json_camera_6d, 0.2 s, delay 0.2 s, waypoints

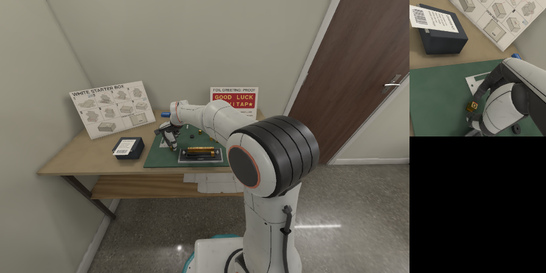R -190 52 781, 3 79 61, -65 -45 61, 17, tips 21 39 177, 23 94 178, 8 62 105, -14 57 94, -30 55 84. Base. Head -3 40. Camera 590, 0 -77 -64
{"arm": {"position": [-0.190, 0.052, 0.781], "rotation": [-0.762, 0.415, -0.497, -0.647, -0.452, 0.614], "gripper": 0.017, "thumb": [0.021, 0.039, 0.177], "index": [0.023, 0.094, 0.178], "middle": [0.008, 0.062, 0.105], "ring": [-0.014, 0.057, 0.094], "little": [-0.030, 0.055, 0.084]}, "base": [0.000, 0.000, 0.000], "head": [-0.044, 0.697]}

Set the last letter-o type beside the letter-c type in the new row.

{"arm": {"position": [-0.190, 0.053, 0.781], "rotation": [-0.764, 0.416, -0.494, -0.645, -0.456, 0.613], "gripper": 0.003, "thumb": [0.022, 0.052, 0.176], "index": [0.024, 0.082, 0.177], "middle": [0.007, 0.062, 0.104], "ring": [-0.014, 0.057, 0.093], "little": [-0.030, 0.055, 0.084]}, "base": [0.000, 0.000, 0.000], "head": [-0.044, 0.697]}
